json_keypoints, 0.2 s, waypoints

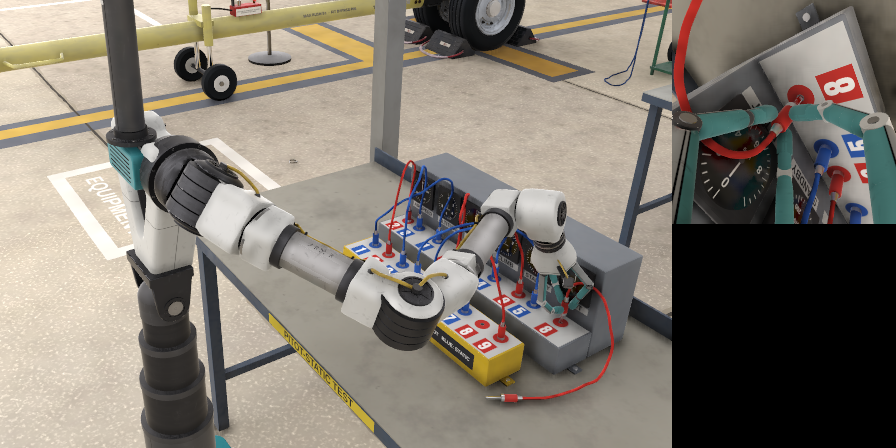R 702 -466 118, 44 2 -90, -49 84 -22, 14, tips 0 -14 199, 11 6 199, -12 8 199. Base. Camera -407 -1242 1020, 49 72 -49, 83 -56 1
{"arm": {"points": [649.2, -467.8, 225.5, 710.0, -480.1, 121.4, 693.2, -451.0, 113.8], "thumb": [0.0, -13.7, 199.4], "index": [11.2, 5.8, 198.8], "middle": [-12.3, 7.9, 199.5]}, "base": [0.0, 0.0, 0.000]}

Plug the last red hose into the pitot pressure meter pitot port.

{"arm": {"points": [652.6, -467.6, 224.9, 709.9, -473.9, 119.1, 700.1, -457.0, 114.7], "thumb": [0.0, -12.2, 199.2], "index": [5.7, 3.3, 197.3], "middle": [-8.9, 5.4, 198.0]}}
